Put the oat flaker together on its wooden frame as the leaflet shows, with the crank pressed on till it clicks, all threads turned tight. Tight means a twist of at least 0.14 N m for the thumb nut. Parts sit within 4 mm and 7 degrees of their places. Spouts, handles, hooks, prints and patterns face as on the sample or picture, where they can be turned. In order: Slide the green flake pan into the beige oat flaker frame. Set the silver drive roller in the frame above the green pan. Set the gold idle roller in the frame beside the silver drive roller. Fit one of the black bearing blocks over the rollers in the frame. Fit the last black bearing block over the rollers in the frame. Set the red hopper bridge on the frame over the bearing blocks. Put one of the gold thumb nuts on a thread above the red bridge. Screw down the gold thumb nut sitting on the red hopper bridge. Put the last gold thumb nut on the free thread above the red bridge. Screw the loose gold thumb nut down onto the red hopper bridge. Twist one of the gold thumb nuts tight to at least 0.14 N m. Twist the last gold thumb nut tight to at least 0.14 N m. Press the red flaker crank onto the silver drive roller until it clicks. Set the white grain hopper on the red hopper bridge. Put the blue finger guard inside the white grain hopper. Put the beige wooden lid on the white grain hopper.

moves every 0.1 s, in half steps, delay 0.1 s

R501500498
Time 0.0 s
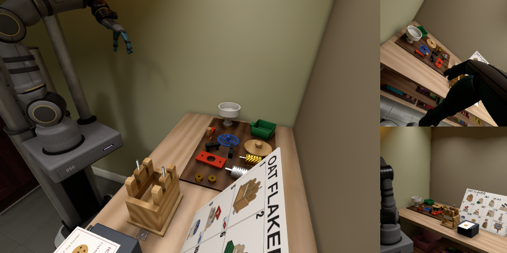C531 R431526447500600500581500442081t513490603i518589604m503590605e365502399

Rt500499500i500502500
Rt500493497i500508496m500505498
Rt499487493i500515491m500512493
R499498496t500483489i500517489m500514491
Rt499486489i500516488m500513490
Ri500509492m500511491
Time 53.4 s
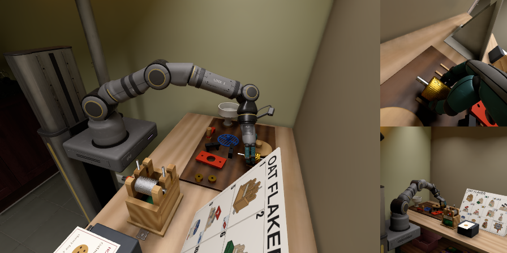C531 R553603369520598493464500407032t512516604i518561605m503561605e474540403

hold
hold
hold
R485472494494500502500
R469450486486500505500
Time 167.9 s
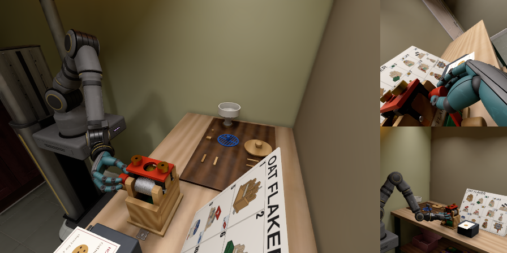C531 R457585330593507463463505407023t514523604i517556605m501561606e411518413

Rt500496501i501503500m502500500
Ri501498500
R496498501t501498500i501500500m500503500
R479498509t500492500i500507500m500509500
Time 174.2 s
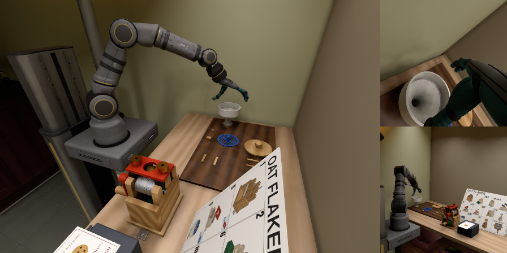C531 R544581438500600500600500491081t513469590i518610590m503610591e445510421

hold
R500512497502502499500t500502502i500497502m500497502
R502526499t500504504i500495504m500495504
R502538499t500504504
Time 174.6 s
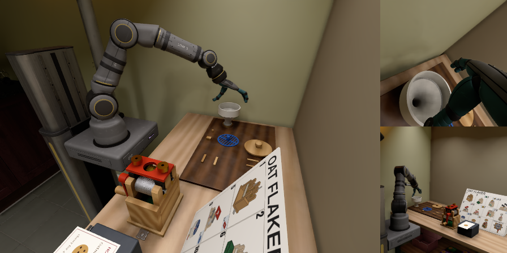C531 R545583438501600500600499490081t513470590i518608591m503609592e445510422

R502540499501500502500t500503503i500496504m500496504
R500534497t500502502i500496504m500496504
R499524498t500502501i500495504m500495504
R499512498t500503502i500493505m500494504
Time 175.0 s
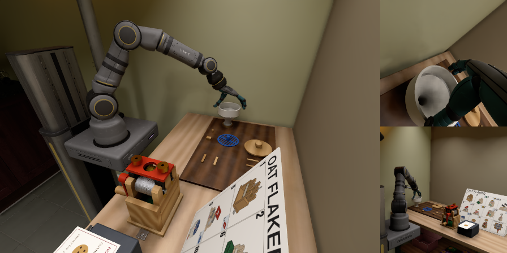C531 R545589438500600501600500490081t513474594i518604596m503604597e447512423

Rt500503502i500492505m500494504
Rt500504502i500492504m500494503
Rt500504502i500497501m500494503
Rt500504502m500495503
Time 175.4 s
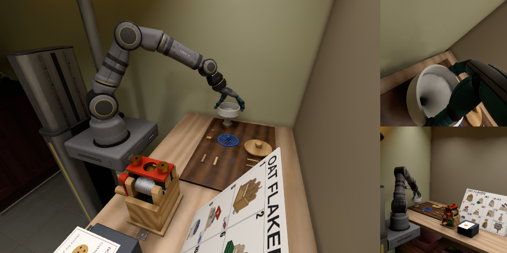C531 R545590438500600501600500490081t513478597i518596601m503596602e448512423

Rt500499500m500495503
Rt500497498m500495502
Rt500502501i500498501m500499500
Rt500510504i500493502m500497500
Rt500517507i500489504m500494501
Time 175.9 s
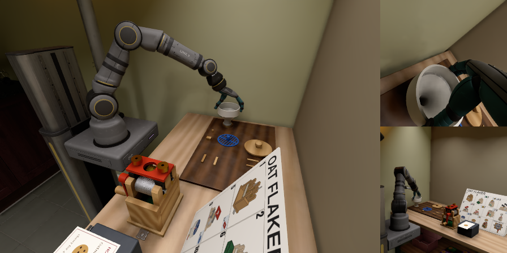C531 R545590438500600501600500490081t513480598i518595601m503592604e448512423

R499492498t500516505i499488504m500492501
R500482497t500515505i499488504m500491502
R500468497t500515504m500490502
R500458497t499514504
